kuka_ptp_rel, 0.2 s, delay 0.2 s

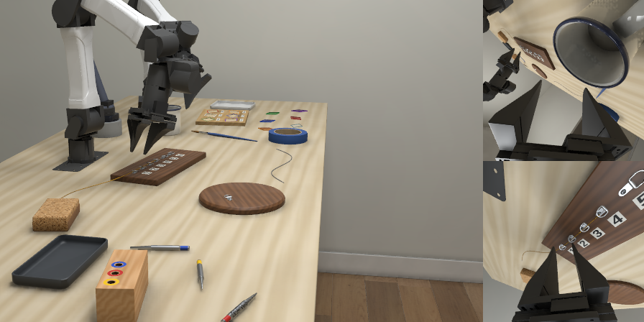R joints -16 -4 123 64 108 36, 241 -382 62, -13 -28 -95, 76 58 -28, 30. L joints 48 -29 144 13 76 30, 215 37 109, 33 -73 -60, 52 67 -52, 75. Camera 753 -1812 432, -18 95 -26, 98 19 1

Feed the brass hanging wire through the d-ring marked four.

R: PTP_REL {A1 -8.79, A2 -0.33, A3 0.42, A4 -1.24, A5 -2.12, A6 6.63}
R: GRIP(27.0)
